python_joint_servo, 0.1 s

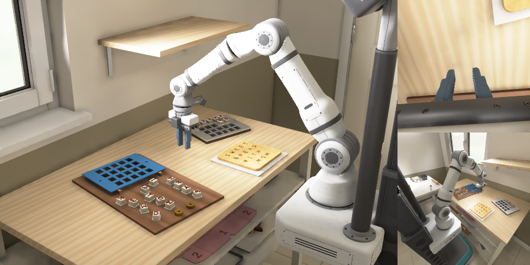R joints -5 31 98 -1 51 106, 608 44 72, 0 -1 -100, -98 19 0, 29. Torso joints 405. Base. Camera -370 1370 834, 52 -76 -40, -82 -57 0
arm.servo_j([-0.084, 0.539, 1.710, -0.009, 0.894, 1.851])
arm.gripper.move(0.029)
torso.move(0.405)
base.move(0.000, 0.000, 0.000)

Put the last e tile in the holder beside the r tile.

arm.servo_j([-0.205, 0.533, 1.719, -0.009, 0.892, 1.938])
